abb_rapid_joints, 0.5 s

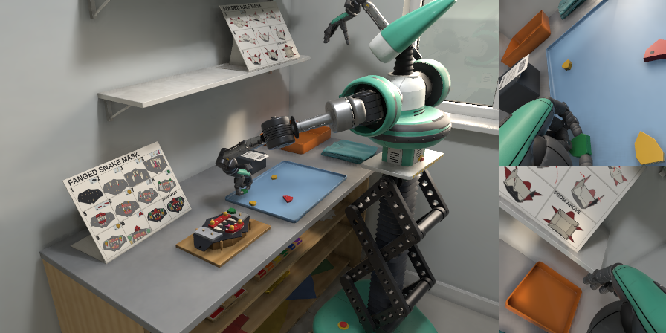R joints 106 53 -53 80 -104 104 -164, 509 -333 570, 0 0 -100, 99 10 0, 96, tips 15 -12 123, 21 106 124, 4 106 125, -13 107 122, -28 104 102. L joints 73 54 -104 62 139 -54 -96, 492 321 21, 0 -1 -100, -20 98 -1, 12, tips 18 -27 106, 18 -66 107, 6 -43 71, -10 -40 63, -21 -39 56. Torso joints 351. Base. Camera -637 1414 827, 65 -65 -40, -71 -70 -2
T_ROB_R: MoveAbsJ [105.6,52.9,-52.7,79.6,-104.0,104.0,-164.1], vmax, fine, tool0;
T_ROB_R: g_MoveTo 96.0;
T_ROB_R: Set_thumb [15.0,-12.0,123.1];
T_ROB_R: Set_index [21.1,105.7,124.2];
T_ROB_R: Set_middle [4.0,106.3,125.3];
T_ROB_R: Set_ring [-12.5,106.7,121.6];
T_ROB_R: Set_little [-28.2,104.4,102.2];
T_ROB_L: MoveAbsJ [73.0,53.6,-104.3,61.7,139.0,-53.9,-95.8], vmax, fine, tool0;
T_ROB_L: g_MoveTo 12.4;
T_ROB_L: Set_thumb [17.5,-27.0,106.0];
T_ROB_L: Set_index [18.0,-65.5,107.1];
T_ROB_L: Set_middle [6.1,-43.4,70.7];
T_ROB_L: Set_ring [-9.9,-40.0,62.8];
T_ROB_L: Set_little [-20.7,-39.2,56.4];
Set_torso [350.8];
Set_base [0.0,0.0,0.0];

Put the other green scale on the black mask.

T_ROB_R: MoveAbsJ [105.6,53.0,-52.6,79.7,-104.0,104.0,-164.1], vmax, fine, tool0;
T_ROB_L: MoveAbsJ [73.7,54.8,-104.3,63.3,138.5,-53.7,-94.6], vmax, fine, tool0;
T_ROB_L: g_MoveTo 0.0;
T_ROB_L: Set_thumb [17.5,-38.0,102.0];
T_ROB_L: Set_index [18.9,-54.5,102.9];
T_ROB_L: Set_middle [6.1,-43.5,64.8];
T_ROB_L: Set_ring [-9.8,-40.8,57.4];
T_ROB_L: Set_little [-21.0,-40.3,52.5];
Set_base [0.0,-0.1,0.0];
